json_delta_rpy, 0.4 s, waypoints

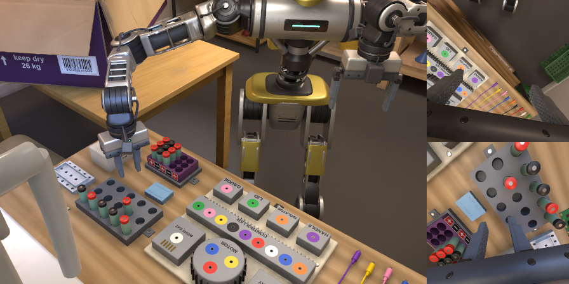R 433 -445 120, 0 1 -100, 58 -81 0, 34. L 391 99 322, 0 0 -100, 0 100 0, 110. Base. Camera 1165 -178 797, -79 -5 -62, -8 100 1

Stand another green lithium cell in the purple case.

{"right": {"position": {"x": 74.6, "y": -48.5, "z": -24.6}, "rotation": {"roll": -0.3, "pitch": 0.0, "yaw": 16.7}}, "left": {"position": {"x": 0.1, "y": 0.1, "z": -0.2}, "rotation": {"roll": 0.0, "pitch": 0.1, "yaw": 0.0}}}
